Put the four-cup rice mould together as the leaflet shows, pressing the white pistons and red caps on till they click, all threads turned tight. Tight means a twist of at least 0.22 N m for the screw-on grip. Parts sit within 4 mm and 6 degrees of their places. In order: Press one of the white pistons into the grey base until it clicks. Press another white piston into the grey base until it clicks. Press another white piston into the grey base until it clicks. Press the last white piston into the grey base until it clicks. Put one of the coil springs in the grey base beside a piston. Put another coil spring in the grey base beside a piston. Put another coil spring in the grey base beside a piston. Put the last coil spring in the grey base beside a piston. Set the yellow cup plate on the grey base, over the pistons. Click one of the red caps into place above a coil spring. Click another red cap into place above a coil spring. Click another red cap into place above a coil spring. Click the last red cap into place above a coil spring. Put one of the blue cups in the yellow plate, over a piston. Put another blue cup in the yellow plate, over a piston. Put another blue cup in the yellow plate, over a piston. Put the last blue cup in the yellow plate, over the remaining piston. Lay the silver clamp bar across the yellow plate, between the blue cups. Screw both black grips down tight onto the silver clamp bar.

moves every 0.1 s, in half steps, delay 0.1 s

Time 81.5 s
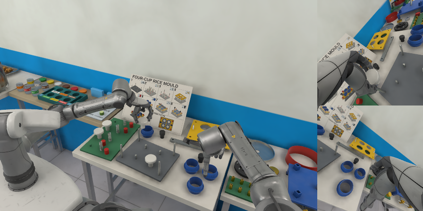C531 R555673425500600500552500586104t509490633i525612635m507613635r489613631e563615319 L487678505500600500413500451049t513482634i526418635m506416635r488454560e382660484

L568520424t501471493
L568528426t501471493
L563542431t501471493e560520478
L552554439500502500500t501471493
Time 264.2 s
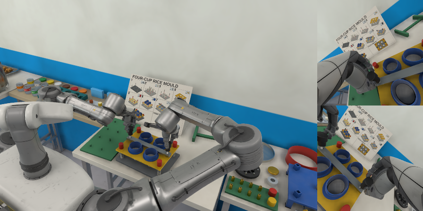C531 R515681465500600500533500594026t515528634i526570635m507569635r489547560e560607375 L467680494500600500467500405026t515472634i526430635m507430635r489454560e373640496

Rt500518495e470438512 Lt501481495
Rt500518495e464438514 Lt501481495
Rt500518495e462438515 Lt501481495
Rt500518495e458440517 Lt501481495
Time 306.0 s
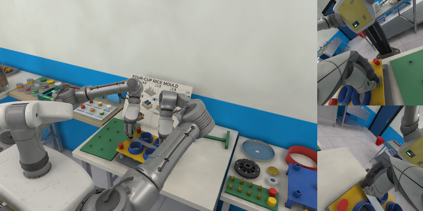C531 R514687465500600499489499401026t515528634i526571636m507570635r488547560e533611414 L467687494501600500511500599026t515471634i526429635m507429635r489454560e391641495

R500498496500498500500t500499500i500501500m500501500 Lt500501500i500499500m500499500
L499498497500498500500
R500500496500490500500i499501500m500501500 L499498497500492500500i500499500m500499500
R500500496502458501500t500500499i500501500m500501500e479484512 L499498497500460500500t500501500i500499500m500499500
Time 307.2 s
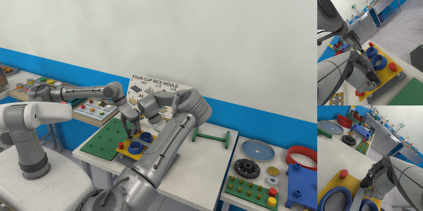C531 R514686464500600500582500443031t514524634i526573636m507570635r489544571e528598412 L467686494500600500418500558029t515473635i526429636m506427636r489457571e363638496

R503498499500502500500t500502500i500497500m499500500 Lt504463486i498517494m499519493r500500497
R501498498500504500500t501517496i499490498m500494497r500500498 L499498497500502500500t503470490i498514496m499514495
Rt503532489i498483495m499487493r500500497 Lt503467488i497515495m499516494r500500497
R499498497501502498500t503534487i497482493m500484492r500500497 L501498498500502500500t504464485i497517494m500518493r500500497
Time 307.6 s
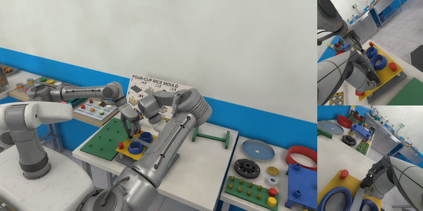C531 R514687465500600500581500442025t515529633i526571636m506568634r489544570e528598412 L467687494500600500419500558025t515471634i526430635m506429635r489457568e362638495

R499498497501510498500t502526491i498485495m500488495r500500497 L501498498500510500500t504462483i497519493m500519492
R501498498500546500500t503529489i497483494m500486494r500500497 L501498498500546500500t504460482i497520492m500520491r500499497
R501498498500584500500t503533487i497481493m499484493r500500497 L501498498502584501500t504461482r500499497
R504500497500602500500t504537485i496479493m499482492r500500497 L502498496500602500500t504461483
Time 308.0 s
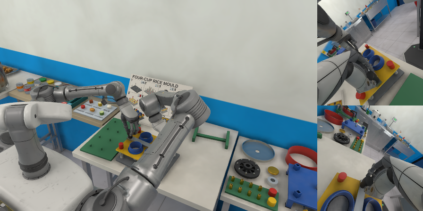C531 R514687465501600500559499419024t515529633i526571635m507568634r489544566e527603414 L466687494500600500441500581024t515470634i525430635m506429635r489456564e370640496

R504498496502602501500t504537485r500501497 L503498495500602500500t504461483r500499497
R503498495502594501500t504537485r500501497e520540501 L501498494502592501500t504461483e601498494
R504498496500578500500t504537484r500501497 L501498494501578503500t504461483r500499498
R504498497500548500500t504538484 L500498496501548503500t504461483r500498499
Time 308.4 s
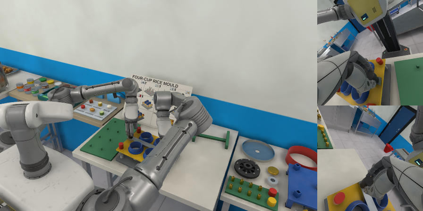C531 R514687465501600500503500400025t515529634i526571635m508568635r489545562e530609414 L467687494501600500497500600024t515470634i525430635m506429635r489455561e385641496

Rt504538484m498482491r499501498 Lt504461483
Rt504538484r499502499 Lt503461483
Rt504538484 Lt503461483
Rt503529490i497485495m499486494 Lt502470489i499515495m500515494
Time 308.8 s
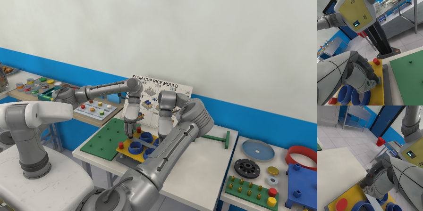C531 R514687465500600499491499400024t515529634i526570635m507568635r488547560e532611414 L467687495500600500509500600024t515470634i525430635m506429635r489453560e391641495

Rt501510498i499495499m500495499r500499500 Lt500489497i500505498m500505498
R503498495502502501500t500499500i500501500m501500500 L501498494500502500500t500501500i500499500m501500500
Rm501501500 Lm501499500
R502500496500500500500i500501500 L500498496500500500500i499499500m500499500
Rt500501500i500501500m500501500 Lt500499500i499499500m500499500
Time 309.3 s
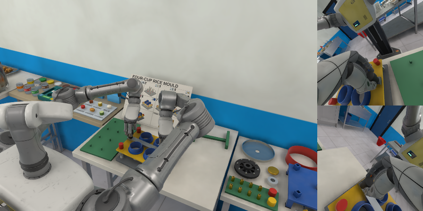C531 R514686465500600500491500400029t515526634i526572636m507570635r489546560e532611413 L467687494500600499510500600029t515473634i525428635m506428635r489453560e391641495

R501496498500498500500t500499500i500503500m500503500 L499496497500498500500t500501500i500497500m500497500
R500482496t499495500i500507500m500509500r501499503 L500480496t499506499i500492500m500493500r500502503
R500462496500498500500t499492500i499509500m499513500r501498506 L500462496502498501500t499509499i501490500m500490500r500501505
R500446491500490500500t499491500i499510500m499513500r500498508 L496446496502490501500t498511499i500489500m501489500r500501506
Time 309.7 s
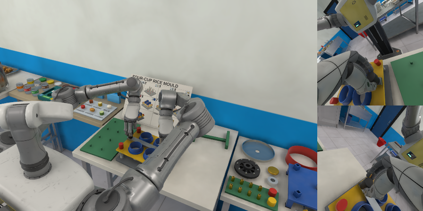C531 R515683465500600500492500400041t514522634i526578636m507578635r489545563e532609413 L467683494500600500508500600041t514478634i525421635m506421635r489454563e390639495

R501436485500480500500t499491500i499510500m500511500r500499506 L487436494500480500500t498510500i500489500m501489500r500501506e480464504
R502434470500472500500i500508500r500500505e490436479 L472434489500472500500m501493500r500501505
R503436453500466500500e495426469 L454436484500466500500i500497500m500497500r500502504
R507444436500464500500m500501500r500500502e510438456 L440444477500464500500r500501503
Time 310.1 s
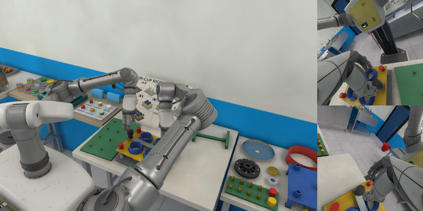C531 R515670459500600500512500401060t512513634i526589636m507589635r489544570e532595407 L461670492500600500489500599061t512488634i525411635m507411635r489456570e380631496

R509456431500464500500t500499500e520452450 L435454474498464499500
R510472438498470499500 L442472478498470499500
R509482451498478499500 L456484485498478499500
R505492471 L476494490497488501500
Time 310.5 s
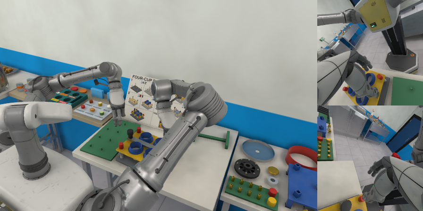C531 R517663447501600501532500405061t512512634i526589636m507589635r489544571e535587399 L450663488500600501469500595061t512488634i525411635m507411635r489456571e365628495

hold
R502500496497500501500
hold
hold
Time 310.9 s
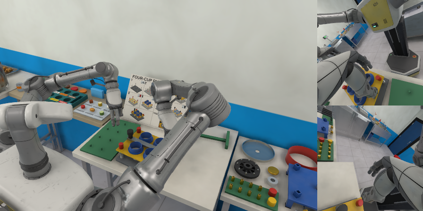C531 R517663445500600499535499406061t512512634i526589636m507589635r489544571e536586396 L448663488500600499466501594061t512488634i525411635m507411635r489456571e360627495

hold
hold
hold
hold
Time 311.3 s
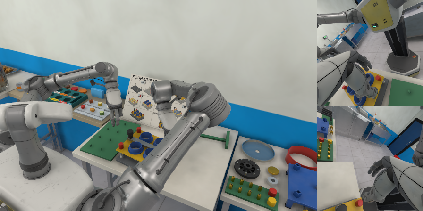C531 R517663445500600499534499406061t512512634i526589636m507589635r489544571e536586396 L448663488500600499466501594061t512488634i525411635m507411635r489456571e360627495

L499498497
hold
hold
hold
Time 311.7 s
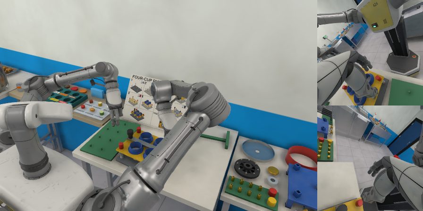C531 R517663445500600499534499406061t512512634i526589636m507589635r489544571e536586396 L448663488500600499466501594061t512488634i525411635m507411635r489456571e360627495

hold
hold
hold
hold
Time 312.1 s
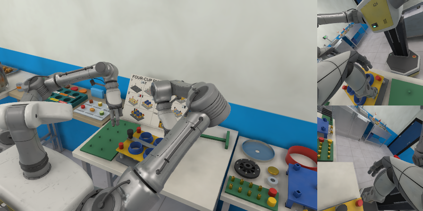C531 R517663445500600499534499406061t512512634i526589636m507589635r489544571e536586396 L448663488500600499466501594061t512488634i525411635m507411635r489456571e360627495

done
